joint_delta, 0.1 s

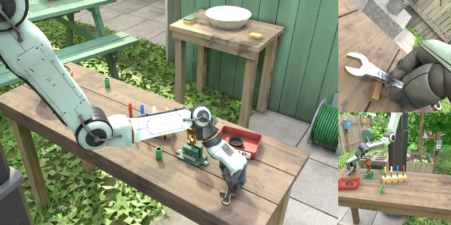R joints 37 16 70 -37 -69 64, 463 -425 23, -7 -4 -100, -6 -100 4, 0, tips 20 54 146, 31 68 150, 8 63 150, -14 52 67. Torso joints 736. Camera -406 -671 911, 72 40 -56, 48 -88 -1

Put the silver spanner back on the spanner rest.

R500501490498504504500t500495501i500503500m500503500r500500500
